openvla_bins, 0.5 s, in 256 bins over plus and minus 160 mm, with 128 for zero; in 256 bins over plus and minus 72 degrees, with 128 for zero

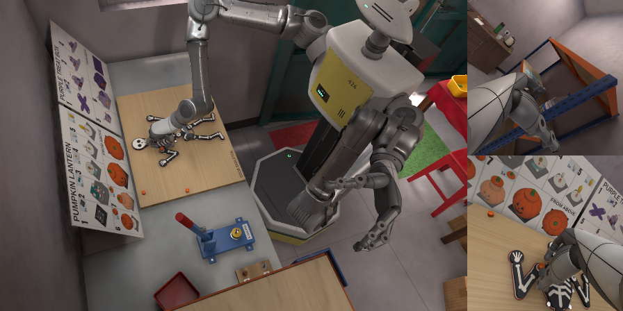R -278 -33 1241, -15 55 82, -99 -1 -17, 9, tips 17 33 122, 18 69 123, 7 47 80, -11 43 71. L 210 103 592, -92 29 -26, -38 -84 38, 104, tips 9 10 133, 25 -112 135, 7 -113 135, -11 -113 131. Base. Camera 1108, 11 -52 -85

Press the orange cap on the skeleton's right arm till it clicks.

128 126 126 122 128 127 22 128 129 128 128 128 128 128 128 128 128 128 128 128 128 128 128 128 128 255 128 128 128 128 128 128 128 128 128 128 128 128 128 128 128
